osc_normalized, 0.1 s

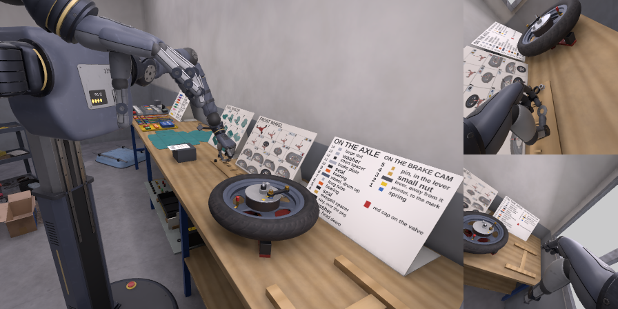R 470 -241 459, 21 14 -97, 79 55 26, 96, tips 15 -11 124, 21 103 125, 4 105 126, -13 105 122, -28 103 103. L 299 526 72, 2 -1 -100, -87 49 -2, 11, tips 17 -28 107, 18 -63 108, 6 -44 67, -10 -42 59, -22 -41 54. Base. Camera 694 -568 523, -29 89 -34, 95 32 2

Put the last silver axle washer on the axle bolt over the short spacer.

[0.000, 0.000, 0.000, 0.000, 0.000, 0.000, -1.00, 0.000, 0.000, 0.000, 0.000, 0.000, 0.000, 0.000, 0.000, 0.000, 0.000, 0.000, 0.000, 0.000, 0.000, 0.000, 0.075, -0.140, 0.071, -0.008, -0.008, 0.014, 0.84, 0.000, -0.005, -0.007, 0.000, 0.000, 0.000, 0.000, 0.000, 0.000, 0.000, 0.000, 0.000, 0.000, 0.000, 0.000, 0.000, 0.000, 0.000]
